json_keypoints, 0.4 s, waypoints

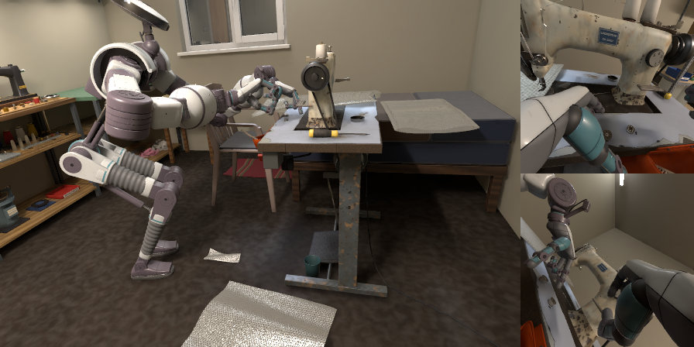R 700 -233 868, 86 -7 -51, 48 43 76, 13, tips 24 35 134, 26 82 135, 9 55 93. L 761 -72 785, -18 -64 -75, -96 27 1, 80, tips 24 10 153, 21 -127 153, 9 -55 92. Base. Camera 522 -1602 1132, 6 92 -39, 99 -10 -8
{"right": {"points": [597.3, -225.2, 928.4, 692.3, -240.2, 854.8, 708.4, -226.0, 880.2], "thumb": [24.0, 34.6, 133.7], "index": [26.1, 81.8, 135.1], "middle": [8.6, 54.7, 92.6]}, "left": {"points": [782.6, 4.1, 875.1, 712.5, -59.0, 785.5, 809.2, -85.7, 785.0], "thumb": [23.7, 9.9, 153.0], "index": [21.5, -127.0, 153.5], "middle": [8.7, -54.6, 92.4]}, "base": [0.0, 0.0, 0.000]}

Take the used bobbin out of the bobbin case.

{"right": {"points": [597.3, -224.7, 928.3, 692.4, -240.1, 855.0, 708.3, -226.1, 879.9], "thumb": [24.1, 35.1, 133.7], "index": [26.3, 81.2, 135.0], "middle": [8.6, 54.7, 92.7]}, "left": {"points": [782.6, 4.2, 875.1, 713.1, -59.1, 785.5, 808.7, -85.6, 785.0], "thumb": [21.0, 6.7, 153.2], "index": [21.5, -126.9, 153.5], "middle": [8.7, -54.5, 92.9]}, "base": [-0.2, 0.0, 0.000]}
